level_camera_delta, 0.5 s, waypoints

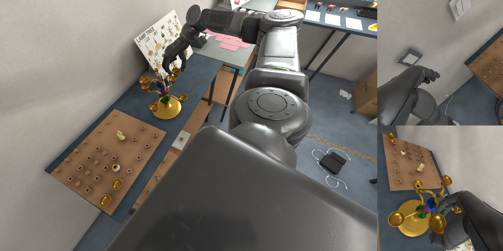R -59 461 603, 0 100 1, -95 0 -31, 42, tips 15 17 125, 24 74 125, 6 75 126, -10 43 56, -22 41 51. L -510 158 -8, 21 97 -15, 79 -26 -56, 96, tips 15 12 123, 21 -106 124, 4 -106 125, -13 -107 122, -28 -104 102. Base. Head -55 57. Camera 699, 0 84 54, 100 0 0

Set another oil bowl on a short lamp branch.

R500500500500500499510t500495500i500506500m500506500r500496508l500498505 L500500500500500500500 B500500500 E501500
